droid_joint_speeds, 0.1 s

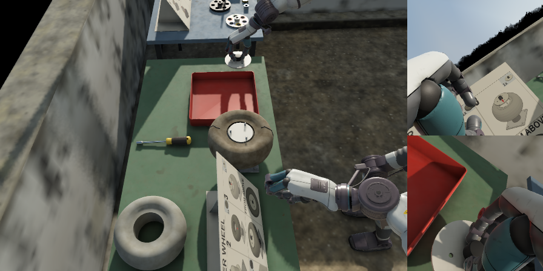R joints 129 72 -127 92 71 -29 34, 749 -542 71, -1 1 -100, 100 1 -1, 19, tips 21 38 153, 34 78 155, 9 77 154. L joints 101 82 -87 131 8 -38 80, 690 296 259, 55 -13 -83, -81 18 -56, 6, tips 24 -40 133, 26 -77 136, 9 -54 93. Torso joints 422. Base. Camera 840 686 1043, 5 -60 -80, -100 -3 -4

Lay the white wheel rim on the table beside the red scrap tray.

[-0.50, -0.01, 0.43, -0.10, -0.14, 0.04, 0.02, 0.97, 0.000, 0.000, 0.000, 0.000, 0.000, 0.000, 0.000, 0.000, 0.000, 0.00, 0.00, 0.00, 0.00, 0.00, 0.00, 0.00, 0.95, 0.000, 0.000, 0.000, 0.000, 0.000, 0.000, 0.000, 0.000, 0.000, 0.000, 0.000, 0.000, 0.00]
